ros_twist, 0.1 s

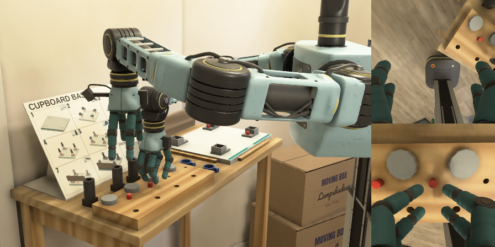R 482 -107 40, 0 0 -100, -50 -87 0, 24, tips 19 -20 131, 19 20 131, -19 20 131, -19 -20 131. L 513 123 208, 0 0 -100, 0 -100 0, 112, tips 19 66 131, 19 -66 131, -19 -66 131, -19 66 131. Base. Camera 334 1030 512, 5 -96 -27, -100 -5 0

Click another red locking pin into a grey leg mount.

right_twist: {linear: {x: -0.001, y: 0.003, z: -0.013}, angular: {x: 0.00, y: 0.00, z: 0.00}}
right_gripper: {position: 0.024}
right_thumb: {thumb_x: 0.000, thumb_y: 0.000, thumb_z: 0.000}
right_index: {index_x: 0.000, index_y: 0.000, index_z: 0.000}
right_middle: {middle_x: 0.000, middle_y: 0.000, middle_z: 0.000}
right_ring: {ring_x: 0.000, ring_y: 0.000, ring_z: 0.000}
left_twist: {linear: {x: 0.000, y: 0.000, z: 0.000}, angular: {x: 0.00, y: 0.00, z: 0.00}}
left_gripper: {position: 0.112}
left_thumb: {thumb_x: 0.000, thumb_y: 0.000, thumb_z: 0.000}
left_index: {index_x: 0.000, index_y: 0.000, index_z: 0.000}
left_middle: {middle_x: 0.000, middle_y: 0.000, middle_z: 0.000}
left_ring: {ring_x: 0.000, ring_y: 0.000, ring_z: 0.000}
cmd_vel: {linear: {x: 0.000, y: 0.000}, angular: {z: 0.00}}
